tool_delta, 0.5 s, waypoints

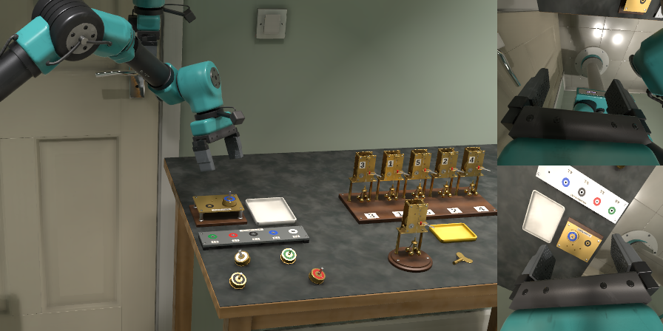R -17 775 1770, 31 92 -24, -61 0 -79, 94. L -209 585 1948, 0 100 0, 11 0 -99, 94. Camera 936, 2 41 91, 100 -6 0

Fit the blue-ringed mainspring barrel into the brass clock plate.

done
